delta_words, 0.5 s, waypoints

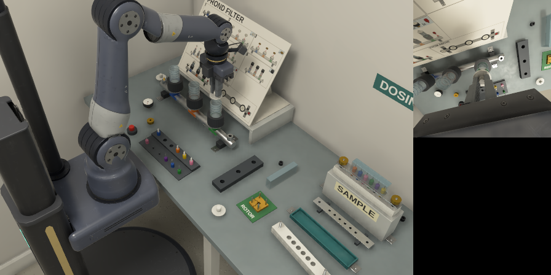R 26 892 1109, 0 100 -1, 61 0 -79, 13. Base. Camera 1892, 0 70 71, 100 1 0

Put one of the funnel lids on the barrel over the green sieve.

R right 1 near 2 tipaway 0 close 3 B500500500
